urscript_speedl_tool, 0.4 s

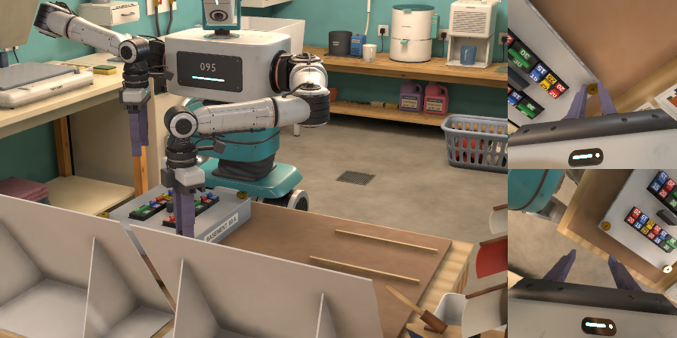R -308 585 1804, 0 100 0, -5 0 -100, 80. L -157 668 1426, 0 100 0, 50 0 -87, 26. Base. Camera 749, 0 34 94, 100 1 0

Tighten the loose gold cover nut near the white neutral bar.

speedl(in_tool([0.000, 0.000, 0.000, 0.00, 0.00, 0.00]), a=5) # right
rq_move(95) # right
speedl(in_tool([0.001, 0.002, -0.022, 0.00, 0.00, 0.00]), a=5) # left
rq_move(174) # left
set_base([0.000, 0.000, 0.000])
